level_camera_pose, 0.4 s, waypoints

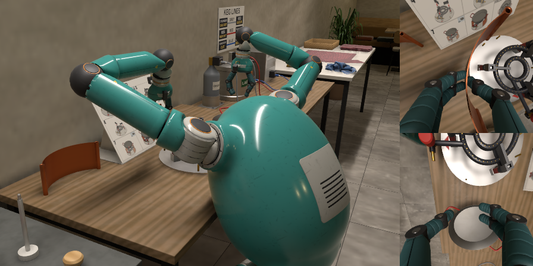R 174 413 1634, -4 100 1, -91 -3 42, 45, tips 0 -32 146, 12 31 146, -12 31 147. L -144 441 1360, -11 94 32, 85 -7 51, 0, tips 0 7 145, 12 -6 146, -12 -7 146. Base. Camera 650, 0 34 94, 100 -1 0
R544603659496600501409497542045t500500500i500500500m500500500 L464610590489594532585493551000t500500500i500500500m500500500 B500500500

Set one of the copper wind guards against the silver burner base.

R544603659496600501409496542046m500501500 L474618595485594530576491565000t500470480i500523487m500522488
